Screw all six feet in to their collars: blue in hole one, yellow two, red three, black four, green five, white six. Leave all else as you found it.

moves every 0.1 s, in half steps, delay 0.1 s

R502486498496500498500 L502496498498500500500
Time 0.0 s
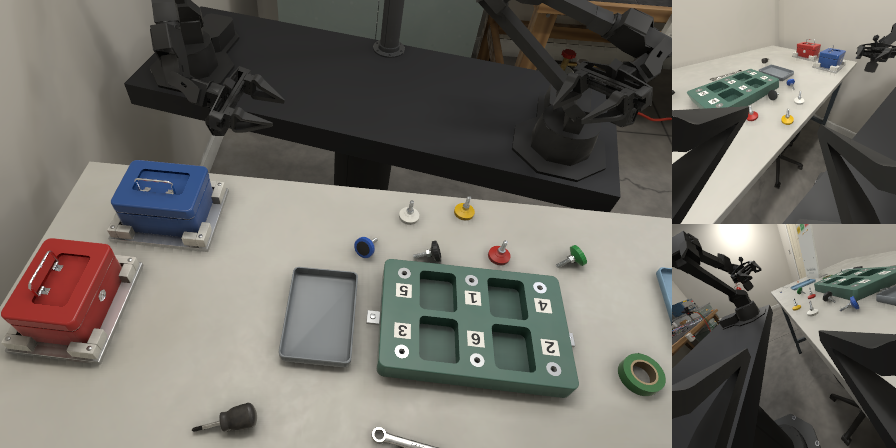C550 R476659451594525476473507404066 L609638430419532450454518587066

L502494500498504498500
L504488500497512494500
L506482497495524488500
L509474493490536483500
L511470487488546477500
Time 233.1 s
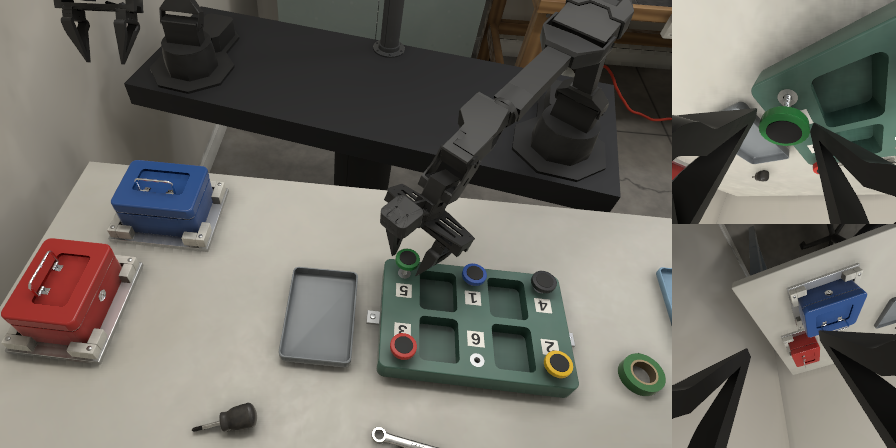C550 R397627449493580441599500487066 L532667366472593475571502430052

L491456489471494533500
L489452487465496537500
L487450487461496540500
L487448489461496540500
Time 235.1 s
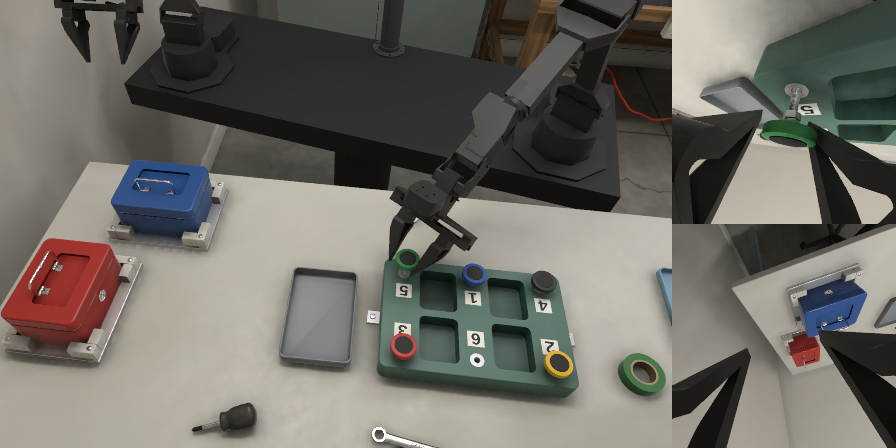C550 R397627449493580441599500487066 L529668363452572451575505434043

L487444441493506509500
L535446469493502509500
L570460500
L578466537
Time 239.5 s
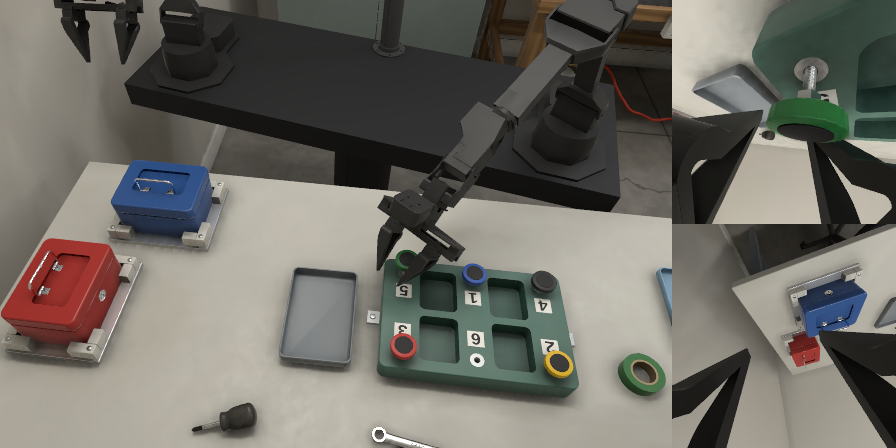C550 R397627449493580441599500487066 L525668360451572451573504432041

L572460500
L582466537
L581464553
L549470552
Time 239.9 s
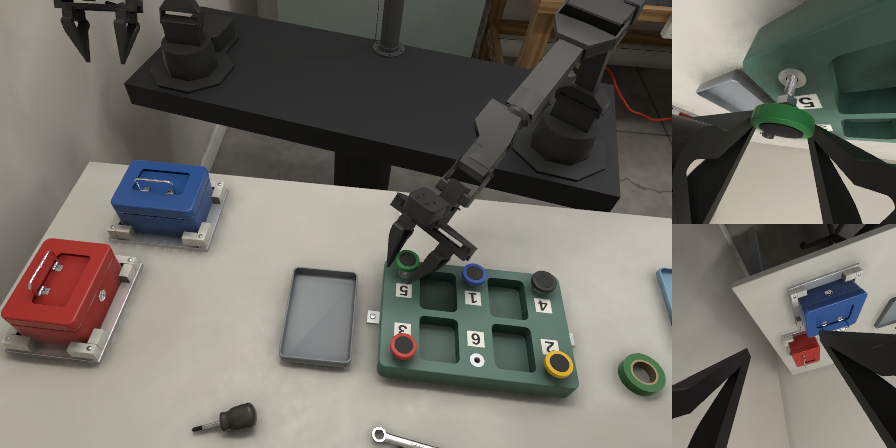C550 R397627449493580441599500487066 L531668363448571453572507431044

L504476546494496503500
L463482513496496502500
L428484484498500500500
L413484451496504500500
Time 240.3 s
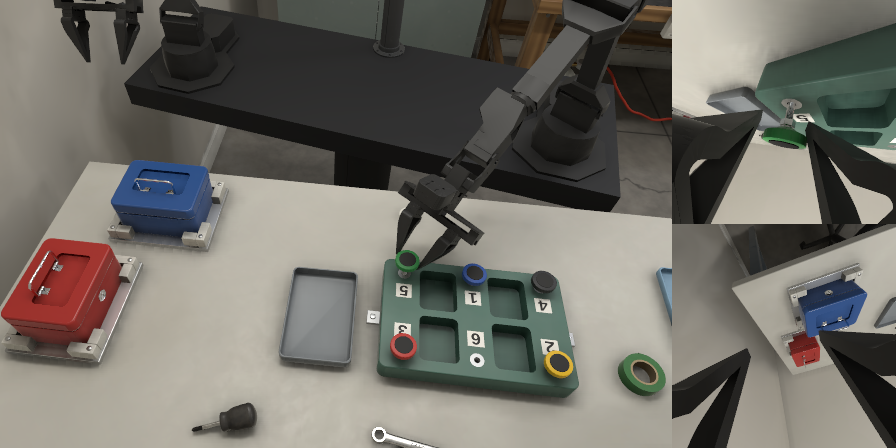C550 R397627449493580441599500487066 L534669368451572451575507434043

L410478440
L446464438492508505500
L493448442493504509500
L538446471491502509500
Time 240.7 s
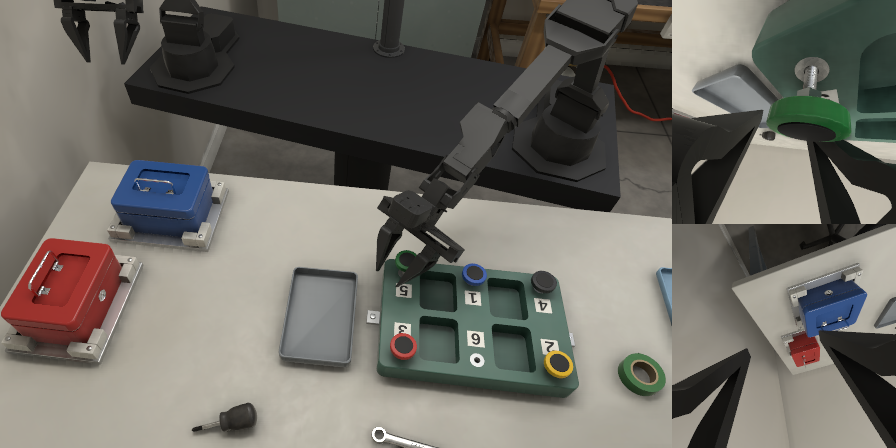C550 R397627449493580441599500487066 L524668359450572451573505432041

L570458500
L578462539
L577466555
L549474554492496503500
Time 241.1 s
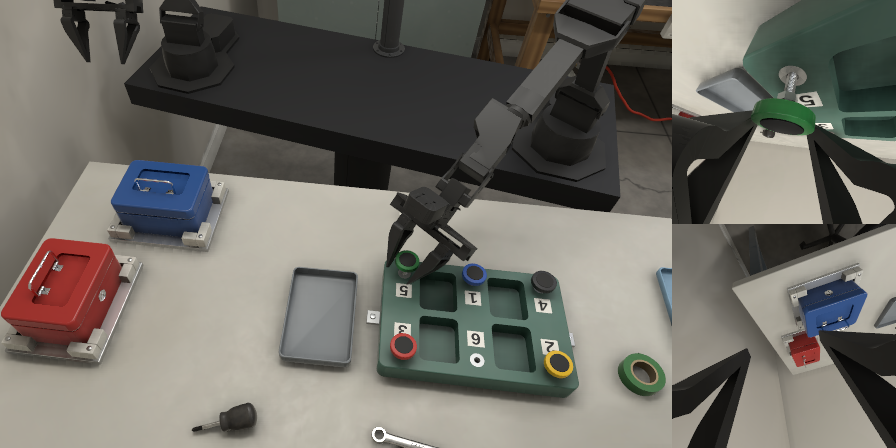C550 R397627449493580441599500487066 L531668362448571452572506431044

L504482548494496503500
L461488517498496500500
L429488488498500500500
L410486456
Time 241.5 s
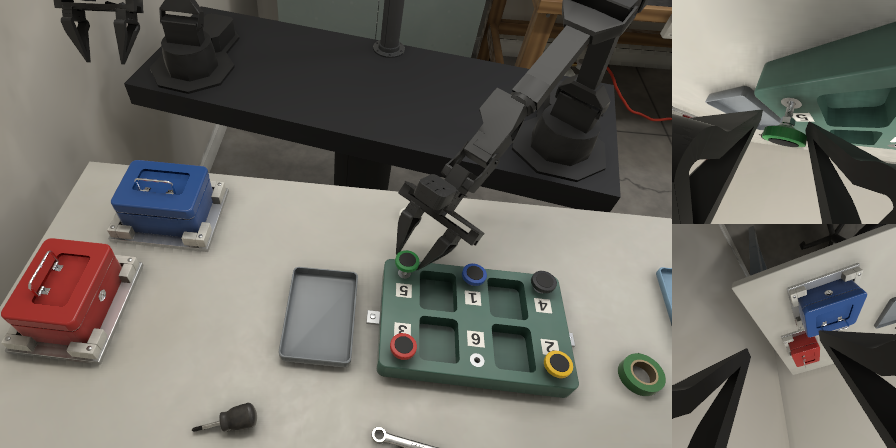C550 R397627449493580441599500487066 L534669368451572450575506434043

L407484444496508500500
L443468441494508505500
L489452445493506507500
L540452472493502509500
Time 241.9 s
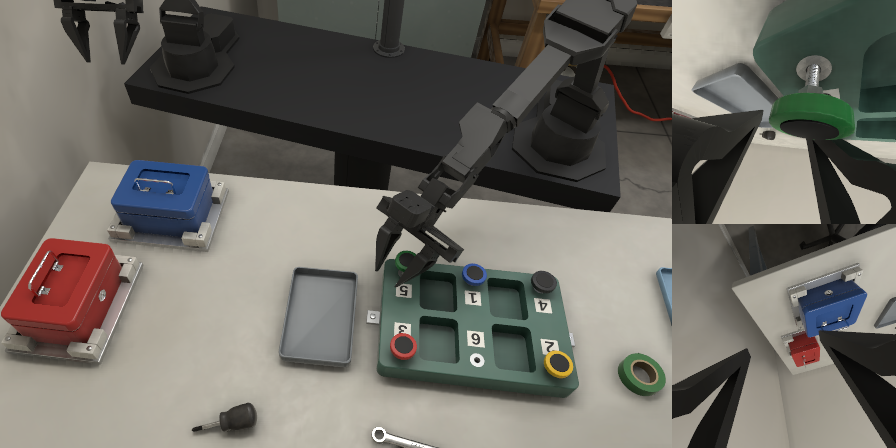C550 R397627449493580441599500487066 L524668360450572451573505432041

L574462501
L584464537
L583464555
L551472554
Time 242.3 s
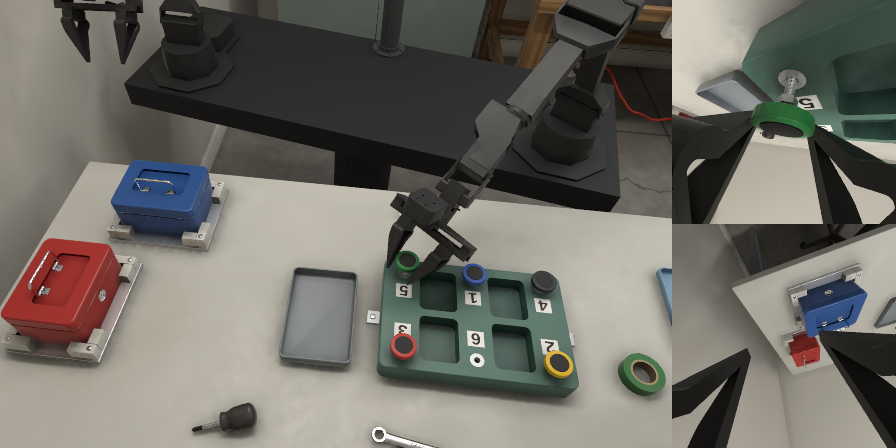C550 R397627449493580441599500487066 L531668363448571452572507431044

L506478550494496503500
L464484519496496502500
L433484494498500500500
L436482480
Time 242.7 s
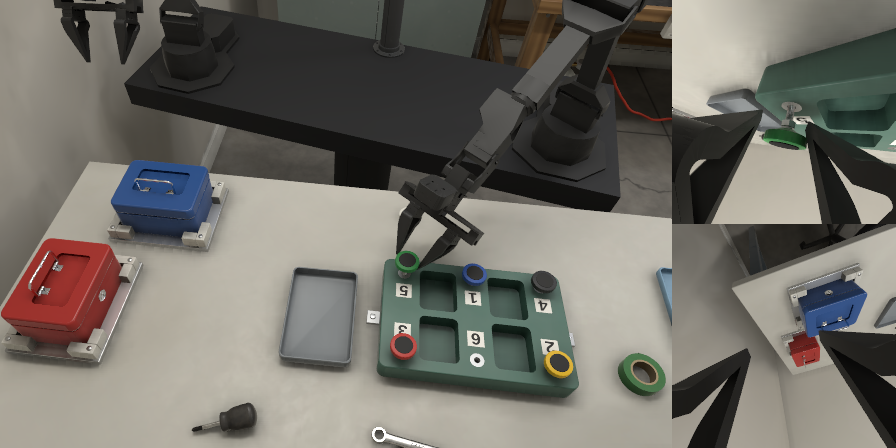C550 R397627449493580441599500487066 L534669369450572451575507434043

hold
L454482504
hold
hold
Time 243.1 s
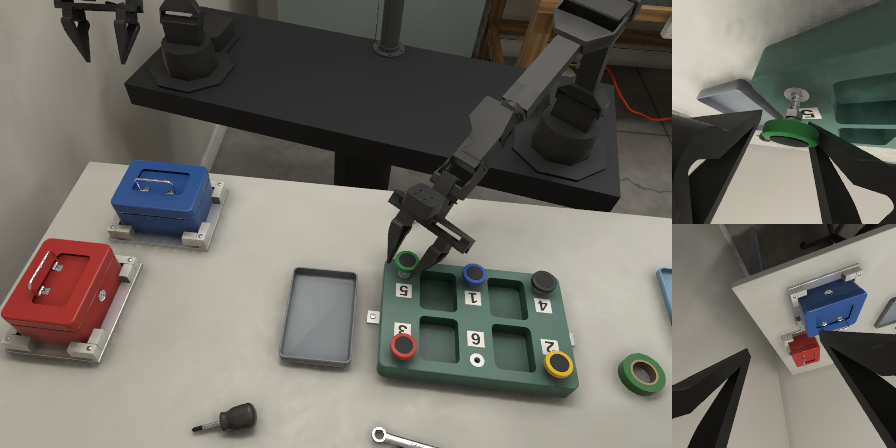C550 R397627449493580441599500487066 L530669364452572450576505435043

hold
hold
L447482495
L433478472496508504500
